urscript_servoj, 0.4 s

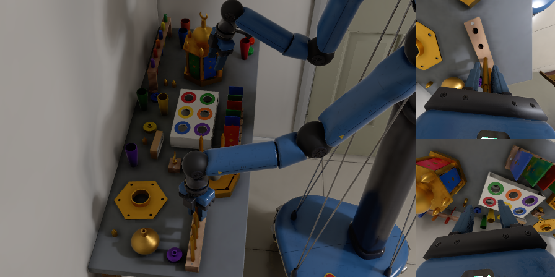R joints 23 4 112 0 -102 -36, 467 -379 213, 22 -9 -97, -21 97 -14, 54. L joints -3 32 53 0 -85 49, 615 183 103, 0 0 -100, -71 70 0, 27. Torso joints 815. Base. Camera 724 1082 1404, -11 -67 -73, -99 16 0
servoj([0.3992, 0.0769, 1.9579, 0.0008, -1.7883, -0.6323]) # right
rq_move(108) # right
servoj([-0.0599, 0.5557, 0.9293, 0.0018, -1.4859, 0.8504]) # left
rq_move(182) # left
set_torso([0.815])
set_base([0.000, 0.000, 0.0000])

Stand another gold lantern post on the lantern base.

servoj([-0.0596, 0.5509, 0.9380, 0.0026, -1.4843, 0.8500]) # left
rq_move(255) # left
set_base([0.000, 0.000, 0.0001])
